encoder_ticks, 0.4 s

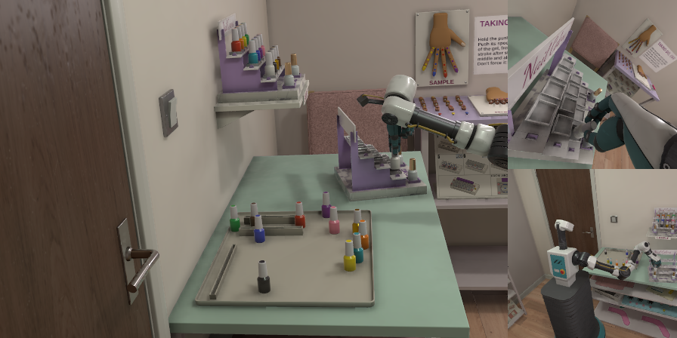R joints 33 59 82 16 -103 73, 422 -683 128, 2 -2 -100, -4 -100 2, 10, tips 14 33 124, 24 58 126, 6 58 125, -10 43 56, -22 42 51. Torso joints 248. Base. Camera 474 1148 691, 19 -93 -31, -98 -17 -8
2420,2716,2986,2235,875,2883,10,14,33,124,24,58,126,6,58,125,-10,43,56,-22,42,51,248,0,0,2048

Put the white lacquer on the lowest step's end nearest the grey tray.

2403,2711,2991,2231,890,2893,0,16,45,121,22,50,123,6,54,123,-10,43,56,-21,41,51,248,0,0,2048
